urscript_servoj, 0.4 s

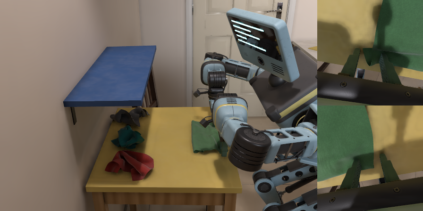R joints 139 34 -85 127 -79 93 -87, 413 -106 14, 1 1 -100, -1 -100 -1, 39. L joints 146 38 -92 130 103 -87 92, 401 123 13, 2 -1 -100, 0 -100 1, 40. Torso joints 178. Base. Camera 561 1156 715, 8 -90 -44, -100 -6 -5
servoj([2.4218, 0.6019, -1.4778, 2.2091, -1.3827, 1.6283, -1.5152]) # right
rq_move(165) # right
servoj([2.5541, 0.6606, -1.6098, 2.2765, 1.8041, -1.5231, 1.6106]) # left
rq_move(162) # left
set_torso([0.178])
set_base([0.000, 0.000, 0.0000])

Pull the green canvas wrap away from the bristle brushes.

servoj([2.4070, 0.6122, -1.4781, 2.2161, -1.3973, 1.6128, -1.5194]) # right
servoj([2.5396, 0.6744, -1.6104, 2.2825, 1.7903, -1.5069, 1.6035]) # left
set_base([0.000, 0.000, -0.0001])
